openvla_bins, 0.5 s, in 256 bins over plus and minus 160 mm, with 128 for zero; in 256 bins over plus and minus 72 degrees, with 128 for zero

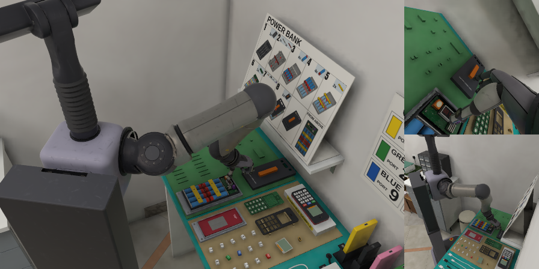R 139 141 1325, 0 74 67, 92 -27 30, 60, tips 13 -10 103, 13 89 104, 5 37 62, -8 34 55. Base. Camera 1052, 0 -74 -67

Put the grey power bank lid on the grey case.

179 121 149 128 128 128 191 128 128 128 128 128 128 128 128 128 128 128 128 128 128 128
